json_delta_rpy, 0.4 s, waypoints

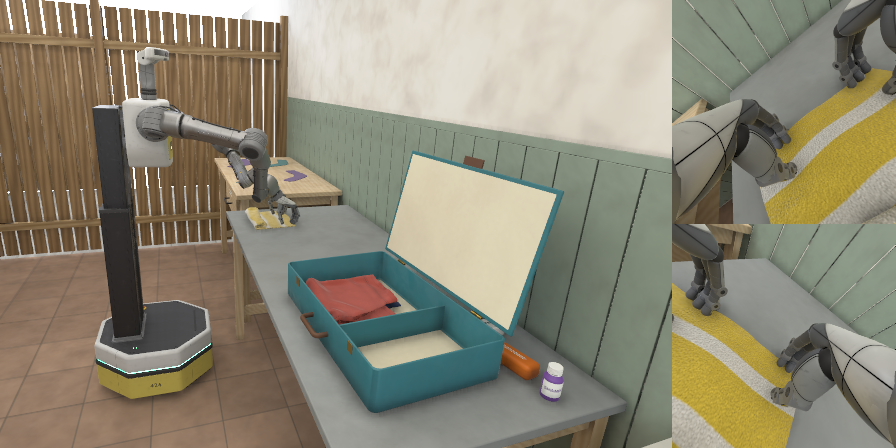R 661 -79 19, -1 4 -100, 99 13 0, 34, tips 15 26 134, 25 76 136, 6 75 135, -11 77 131. L 649 93 19, 0 -5 -100, -100 9 0, 31, tips 15 -27 134, 25 -75 135, 6 -75 135, -12 -76 131. Base. Camera 185 -2140 685, 32 90 -30, 95 -32 5

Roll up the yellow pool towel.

{"right": {"position": {"x": 0.2, "y": -0.4, "z": -3.0}, "rotation": {"roll": 0.0, "pitch": -0.1, "yaw": 0.0}, "grip": 0.30, "thumb": {"thumb_x": 0.0, "thumb_y": 1.8, "thumb_z": 0.0}, "index": {"index_x": -0.1, "index_y": -2.3, "index_z": -0.1}, "middle": {"middle_x": 0.0, "middle_y": -1.3, "middle_z": -0.2}, "ring": {"ring_x": 0.0, "ring_y": -2.0, "ring_z": 0.0}}, "left": {"position": {"x": -0.7, "y": 0.2, "z": -3.8}, "rotation": {"roll": 0.0, "pitch": -0.1, "yaw": 0.1}, "grip": 0.31, "thumb": {"thumb_x": -0.1, "thumb_y": -0.5, "thumb_z": 0.1}, "index": {"index_x": 0.1, "index_y": -0.8, "index_z": 0.1}, "middle": {"middle_x": 0.0, "middle_y": 0.2, "middle_z": 0.3}, "ring": {"ring_x": 0.0, "ring_y": 1.0, "ring_z": 0.0}}, "base": {"forward": 0.1, "left": 0.0, "turn_left": 0.0}}
